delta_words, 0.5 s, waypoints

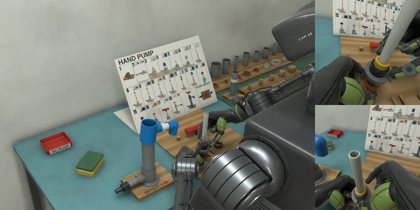R 162 801 1063, -47 81 -35, -59 1 81, 25, tips 16 18 124, 15 73 125, 7 44 67, -10 42 58, -22 40 52. L 148 883 1052, 61 65 45, 59 1 -81, 19, tips 16 -23 124, 15 -70 125, 7 -44 65, -10 -42 58, -22 -41 52. Base. Camera 902, 0 53 85, 100 0 0

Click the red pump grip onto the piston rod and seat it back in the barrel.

R right 12 up 19 away 56 tipaway 6 tipright 7 close 1t499501500i500500500m500499507r500497506l501499505 L down 1 tipaway 0 close 15t500493499i501507498m500500500r500500500l501501500 B500500500
